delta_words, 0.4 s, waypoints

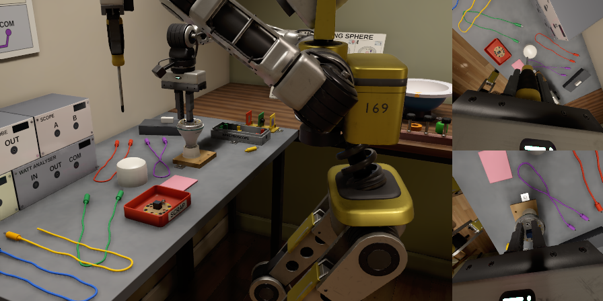R -115 358 1188, 0 100 0, -89 0 45, 17. L -249 153 1047, -1 100 0, -22 -1 98, 31. Base. Camera 496, 0 36 93, 100 1 0

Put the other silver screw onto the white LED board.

R left 8 up 13 near 61 tipaway 0 L up 1 close 31 B500500500
